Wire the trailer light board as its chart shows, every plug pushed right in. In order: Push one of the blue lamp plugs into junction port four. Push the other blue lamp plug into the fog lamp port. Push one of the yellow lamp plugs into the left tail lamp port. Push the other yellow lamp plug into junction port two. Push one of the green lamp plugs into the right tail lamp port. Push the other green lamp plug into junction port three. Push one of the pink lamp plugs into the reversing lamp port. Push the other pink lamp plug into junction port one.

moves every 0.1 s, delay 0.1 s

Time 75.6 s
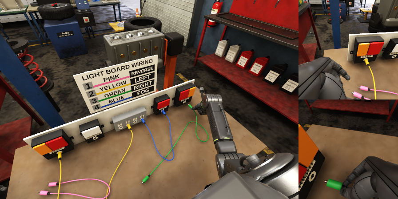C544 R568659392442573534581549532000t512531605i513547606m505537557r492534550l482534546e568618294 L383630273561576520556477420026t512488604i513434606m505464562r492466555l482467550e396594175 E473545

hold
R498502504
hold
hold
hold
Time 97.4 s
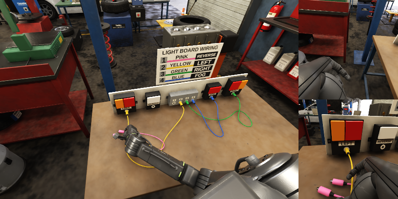C544 R467660348442579520532499595026t513513605i513566606m505536562r491534555l482533550e551627278 L383631274561576520556477420026t512488604i513434606m505464562r492466555l482467550e396594176 E473545

hold
R501499499
R500500499t500503500i500496500
R496505500t500505500i500494500
R492511501499500499500t500505500i500494500e491498507
R487517502t500505500i500494500e488497512
R485521502499501499500t500505500i500494500e485497512
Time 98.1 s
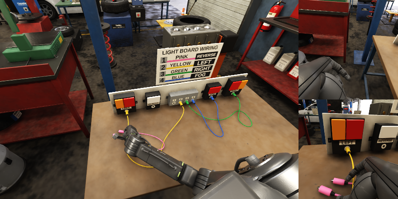C544 R465663348442579520532499595019t513517605i513560606m505536562r491534555l482533550e549627280 L383631274561576520556477420026t512488604i513434606m505464562r492466555l482467550e396594176 E473545

R486520502499501499500t500505500i500494500
R488517502t499505500i500494500
R492512502t500505500i501494500
R495507502t500505500i501493500
R498504501t500506500i501493500
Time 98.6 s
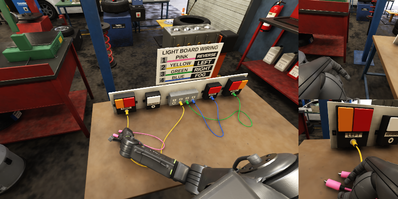C544 R460670349443580519532500595007t513524605i513551606m506536562r491534555l482533550e543626282 L383631274561576520556477420026t512488604i513434606m505464562r492466555l482467550e397594176 E473545

Rt500506500i501493500
Rt500506500i501493499
Rt499504499i500497499
Rt500508497i501492497m500500499r500500499
Rt499509497i501491497m500500498r500500498l501501498
